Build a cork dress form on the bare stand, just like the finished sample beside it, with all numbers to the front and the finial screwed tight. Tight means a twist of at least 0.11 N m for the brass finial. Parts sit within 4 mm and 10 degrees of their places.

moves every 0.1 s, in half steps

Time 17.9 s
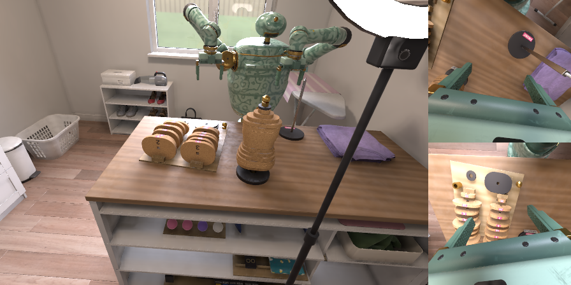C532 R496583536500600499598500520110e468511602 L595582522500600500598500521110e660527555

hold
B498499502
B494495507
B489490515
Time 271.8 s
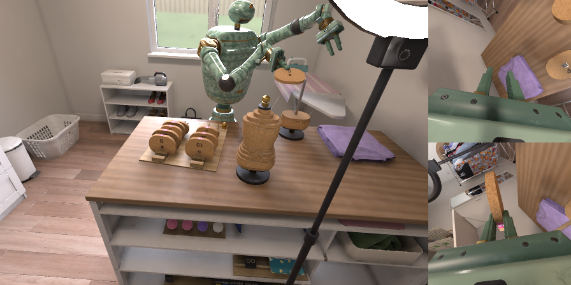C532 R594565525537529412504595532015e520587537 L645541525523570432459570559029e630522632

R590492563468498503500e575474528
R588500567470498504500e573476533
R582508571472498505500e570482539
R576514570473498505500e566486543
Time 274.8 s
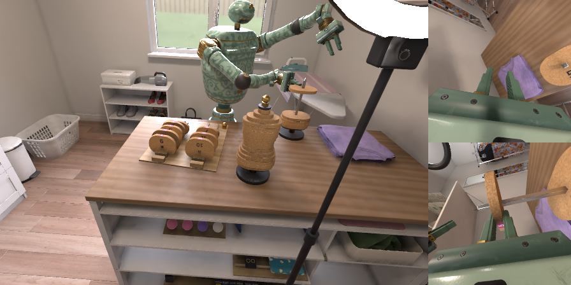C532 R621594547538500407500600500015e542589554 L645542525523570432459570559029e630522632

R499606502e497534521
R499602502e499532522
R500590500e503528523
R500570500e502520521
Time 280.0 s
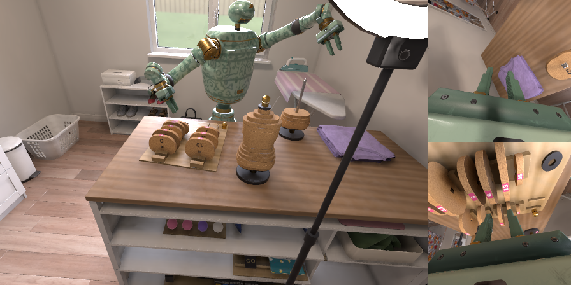C532 R451622517548587488518504598030e430604589 L645541525523570432459570559029e630522632

R408534500505500498500e483478499
R435542497504500500500e494490495
R464544497504500500500e508506493
R487530499e511512496
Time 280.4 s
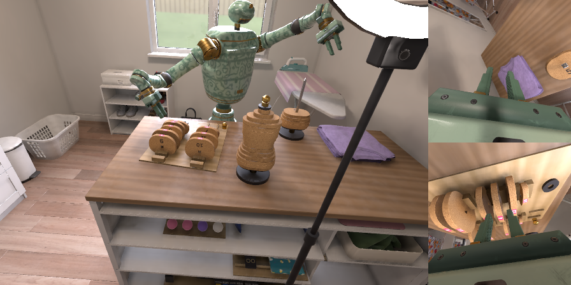C532 R437630516550586491518500598030e429602588 L645541525523570432459570559029e630522632

hold
hold
hold
R500504500497500492500
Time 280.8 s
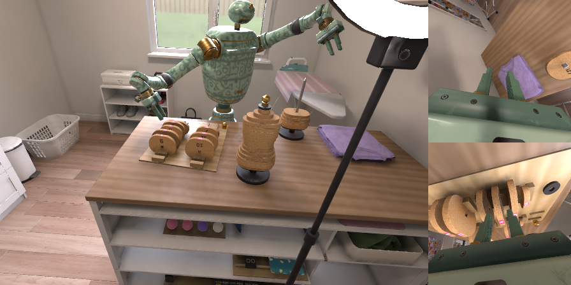C532 R436632516549587491518500598030e429603588 L645541525523570432459570559029e630522632

R498510499495500482500
R499514497495500473500
R501518498494500469500
R503520497494500469500
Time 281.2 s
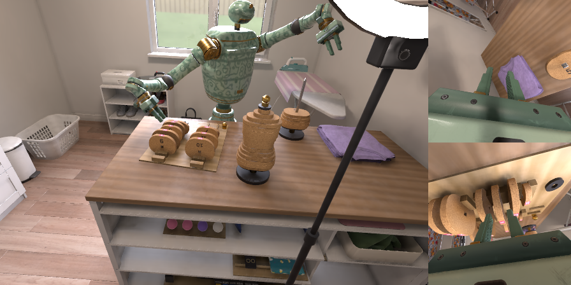C532 R436635516564576488518500598030e431605587 L645541525523570432459570559029e630522632

R509522495494500471496
R520526494495500482500
R529530494
R521518497500502500500
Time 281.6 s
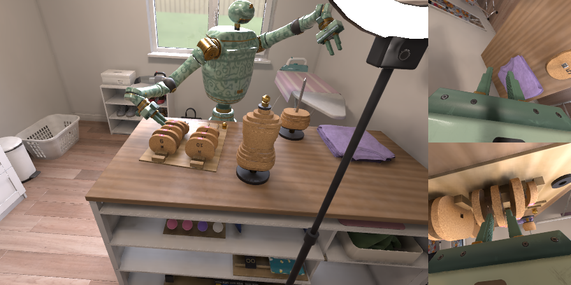C532 R440641515574566486518500598026e435609585 L645541525523570432459570559029e630522632

R509506500
hold
hold
R499500502500500500481
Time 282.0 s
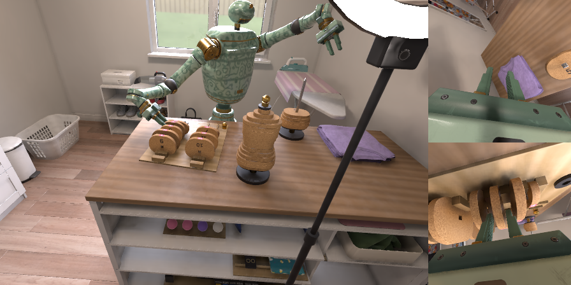C532 R442642515574566486519500598026e436610585 L645541525523570432459570559029e630522632

hold
hold
hold
R500496500
R500476500
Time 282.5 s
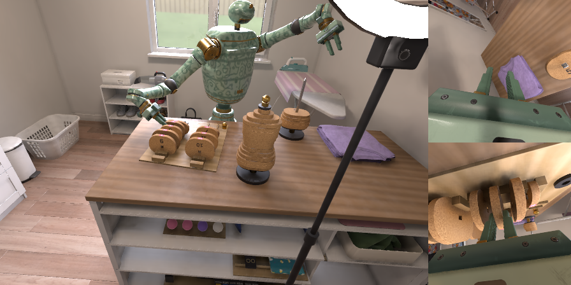C532 R442641515574566486519500598015e436610585 L645541525523570432459570559029e630522632

R500450500e482482505
R503422499496498500500e475474506
R509404495491498500500e471468506
R514394493488498501500e472466505
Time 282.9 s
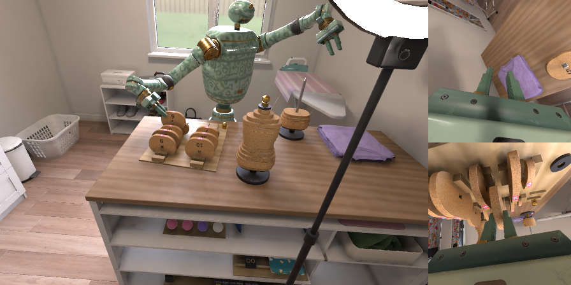C532 R442624514573567483518504598015e431605587 L645541525523570432459570559029e630522632

R519392491487498500500e476468500
R535396492485498500500e483476499
R552402493482496501500e494488495
R571416495478496499500e504504491
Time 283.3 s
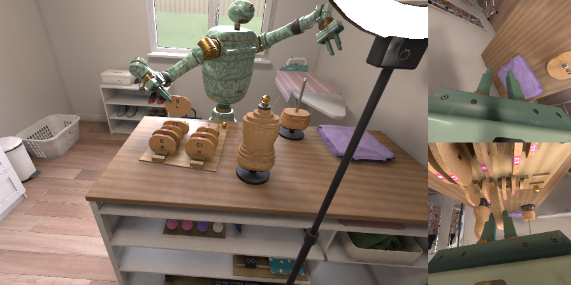C532 R451603512572565477516517597015e428600587 L645541525523570432459570559029e630522632

R586432495478496499500e515516487
R597450496478494499500
R605462497476494500500
R608470499476494500500
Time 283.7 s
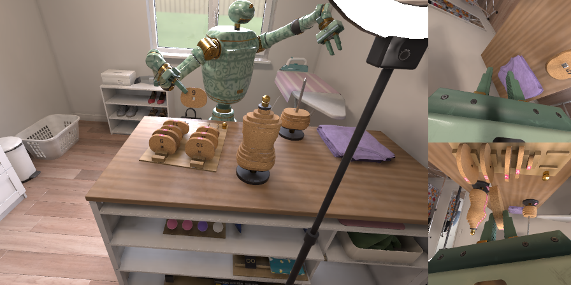C532 R472593511573561469513533594015e432605583 L645541525523570432459570559029e630522632

R608472499477494498500
R607472501478494499500e544532467
R608472499478494499500
R608472499477494498500
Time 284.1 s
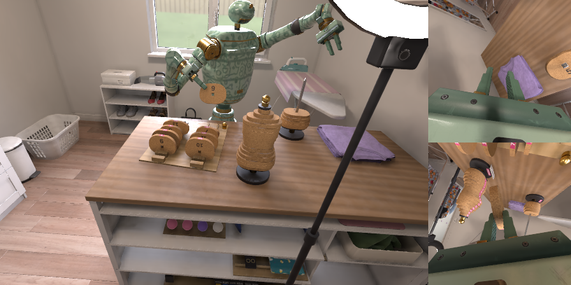C532 R495587510574556463509547588015e440611577 L645541525523570432459570559029e630522632

R608472499476494500500
R608472499476494500500e549514454
R608470499478494499500e551512451
R608470499478494499500e554506450
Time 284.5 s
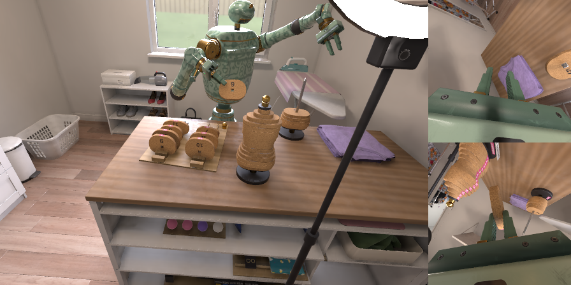C532 R519581510576549457505561579015e450613567 L645541525523570432459570559029e630522632

R608470499476494500500e556502449
R607470501476494500500e563500450
R610470500477494498500e570500448
R610470500477494498500e577498452
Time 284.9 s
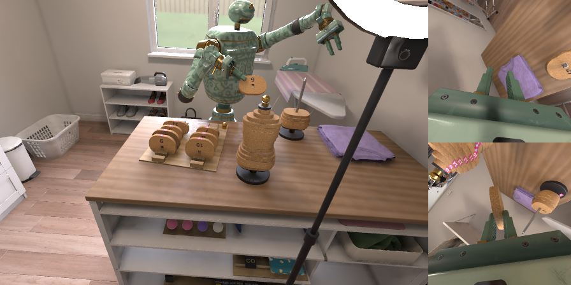C532 R542575510578542453502573568015e463613556 L645541525523570432459570559029e630522632

R608472499477494498500e585498460
R608472503476496500500e594500468
R609472508476496500500e600502478
R608474514476498500500e602504488
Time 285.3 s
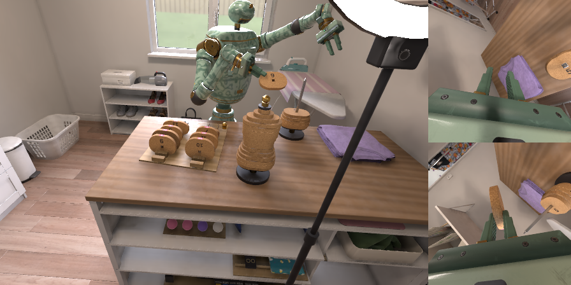C532 R565570511579534449499584555015e482612549 L645541525523570432459570559029e630522632

R606480522473500501500e599506499
R603484534471502502500e593508512
R602486542471504502500e588508520
R597490553471506500500e582510527
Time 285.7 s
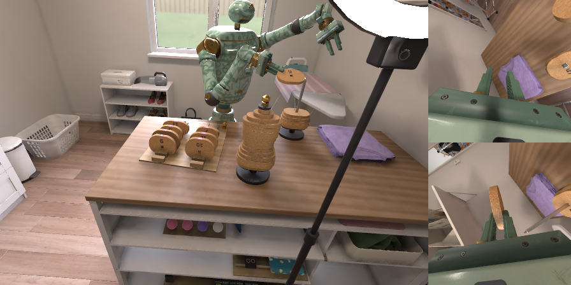C532 R587567519577524441499593537015e502613550 L645541525523570432459570559029e630522632

R591496561469508501500e574510531
R586498568469510501500e567510535
R579500573469510501500
R572504577471510502500
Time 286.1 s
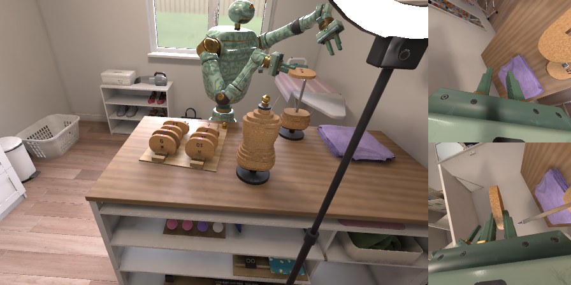C532 R604567534572510432500599514015e517615558 L645541525523570432459570559029e630522632

R567508575473510501500
R551518556478508499500
R534526537485506500500
R514520517
